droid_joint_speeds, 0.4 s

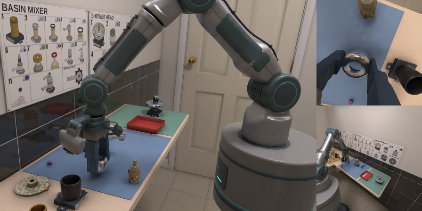R joints -15 43 98 0 38 30, 588 148 40, 1 1 -100, 26 96 1, 58. Torso joints 169. Base. Camera 396 845 472, 1 -95 -30, -100 -3 7

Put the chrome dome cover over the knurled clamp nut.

[0.20, -0.29, -0.08, 0.00, 0.37, -0.20, 0.47, 0.000, 0.000, 0.000, 0.000]
